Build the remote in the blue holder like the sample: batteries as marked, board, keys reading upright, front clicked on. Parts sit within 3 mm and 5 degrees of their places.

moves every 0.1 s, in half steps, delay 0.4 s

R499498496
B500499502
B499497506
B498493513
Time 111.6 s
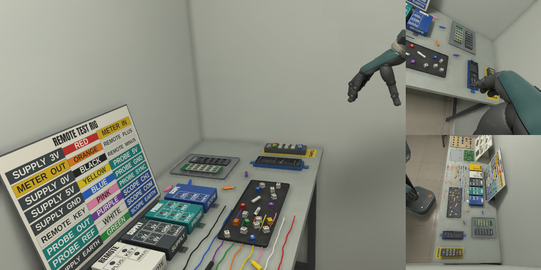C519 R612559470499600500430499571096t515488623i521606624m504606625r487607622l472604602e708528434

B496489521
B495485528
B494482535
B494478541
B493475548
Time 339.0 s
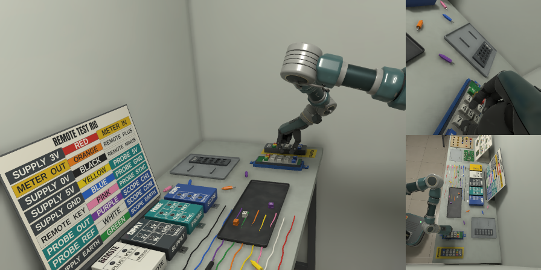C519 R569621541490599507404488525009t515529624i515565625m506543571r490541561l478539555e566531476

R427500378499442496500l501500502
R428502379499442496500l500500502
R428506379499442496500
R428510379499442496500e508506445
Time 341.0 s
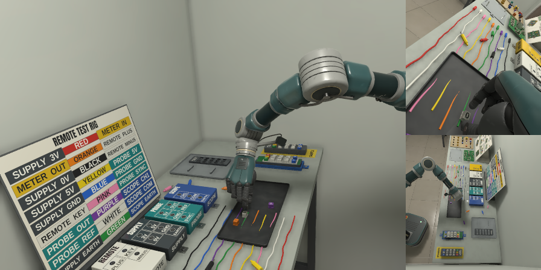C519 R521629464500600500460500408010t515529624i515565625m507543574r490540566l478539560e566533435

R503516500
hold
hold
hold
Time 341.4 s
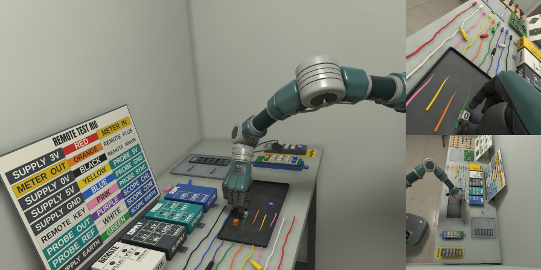C519 R519633463500600500460500408010t515529624i515565625m507543574r490540566l478539560e565537436

Rt500502500i500499500
Rt499504500i500497500
hold
Rt500503500i500497500
Rt500503500i500497500
Rt500503500i500496500
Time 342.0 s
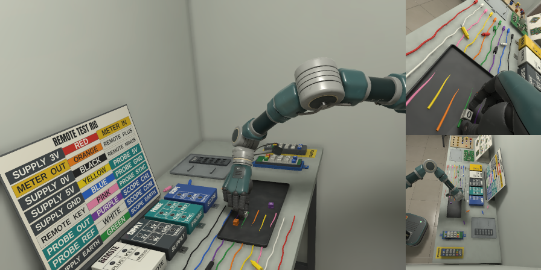C519 R519635463500600500460500408009t515530624i515565625m507543574r490540566l478539560e565538436

Rt500501500i500499500
Rt501505498i501495498m500500499r500500499l500500499
Rt501510497i501490497m500500497r500500497l501500497
Rt501512496i502489496
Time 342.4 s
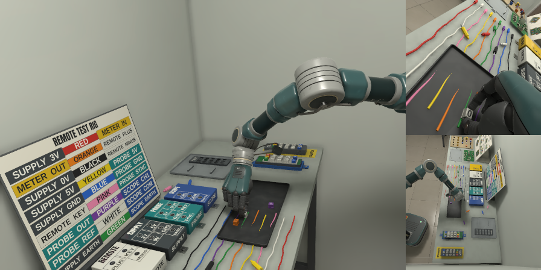C519 R519635463500600500460500408004t515533624i515562625m507543574r490540566l478539560e565538436

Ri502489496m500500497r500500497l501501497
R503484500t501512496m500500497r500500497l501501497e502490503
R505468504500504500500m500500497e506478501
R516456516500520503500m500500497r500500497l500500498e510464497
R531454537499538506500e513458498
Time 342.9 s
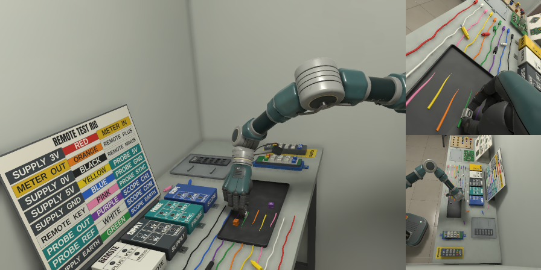C519 R519635463500600500460500408002t515535624i516560625m507543572r490540564l479539557e565538436

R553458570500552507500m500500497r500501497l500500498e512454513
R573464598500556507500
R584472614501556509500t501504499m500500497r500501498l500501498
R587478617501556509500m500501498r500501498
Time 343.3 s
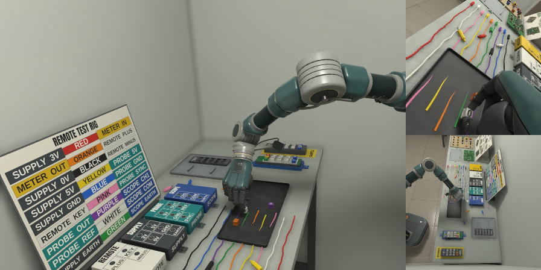C519 R519630464499600500456499410002t515535624i516560625m507544568r490540561l479540554e566534436

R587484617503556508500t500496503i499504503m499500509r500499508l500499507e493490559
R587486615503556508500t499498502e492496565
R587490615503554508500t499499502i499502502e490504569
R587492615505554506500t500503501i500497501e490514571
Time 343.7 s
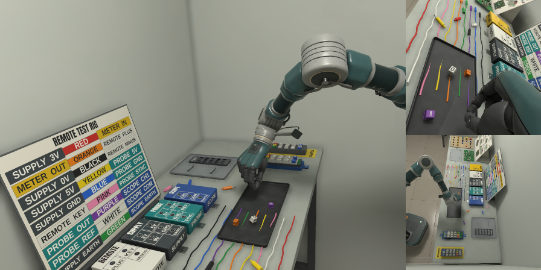C519 R532623482494600501426496433000t516542622i517553622m507544565r490541558l479540552e568526440

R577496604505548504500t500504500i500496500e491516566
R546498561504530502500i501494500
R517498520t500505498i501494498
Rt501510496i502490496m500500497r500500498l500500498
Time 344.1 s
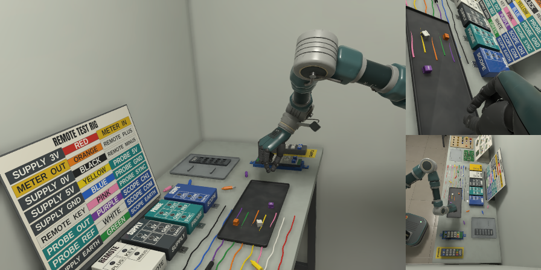C519 R549620505490599506406492465000t515539624i516557625m506543573r490540565l479539559e567524452

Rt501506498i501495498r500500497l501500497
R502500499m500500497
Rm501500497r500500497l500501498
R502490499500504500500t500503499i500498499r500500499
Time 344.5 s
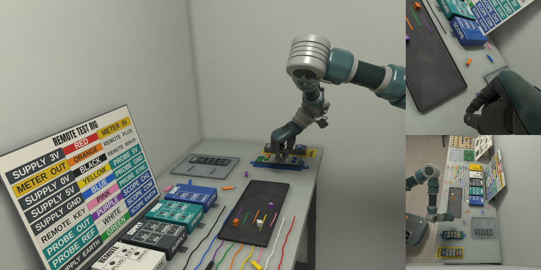C519 R559620519490599510401491487000t515542625i516553626m506544574r490540566l479539559e566526460

R501476494500512500500t500495500i499504500m500500501r500500501l500500501
R492468479497530500500t500487500i499511500m500500504r500500503
R480472455496552498500t500485500i499513500m500500502r499501503l500500502
R465478424495570496500i499510500m500500502r500500502l500500502e547454360
